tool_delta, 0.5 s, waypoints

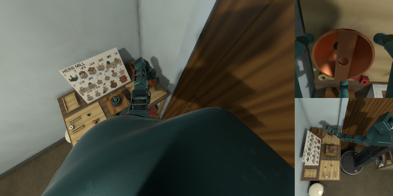R 19 713 511, -1 100 0, -99 -1 -16, 119, tips 0 -68 153, 59 34 153, -58 34 153. Base. Camera 1563, 0 89 45, 100 0 0

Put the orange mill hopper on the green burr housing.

R500499518500500500501t500501500i500500500m500500500 B500500500
